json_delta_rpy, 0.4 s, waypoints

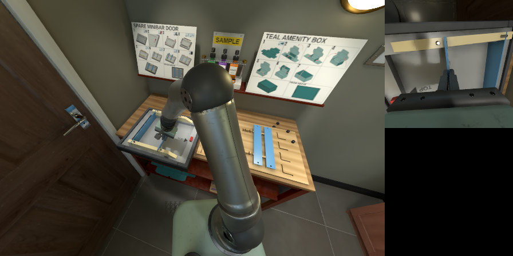R 472 283 83, 11 27 -96, 35 89 29, 3. Base. Camera 10 145 697, 65 -4 -75, -6 -100 0

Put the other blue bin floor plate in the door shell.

{"arm": {"position": {"x": 0.2, "y": 0.2, "z": -2.3}, "rotation": {"roll": -4.8, "pitch": 2.1, "yaw": -0.7}, "grip": 0.00}, "base": {"forward": 0.1, "left": 0.0, "turn_left": 0.0}}
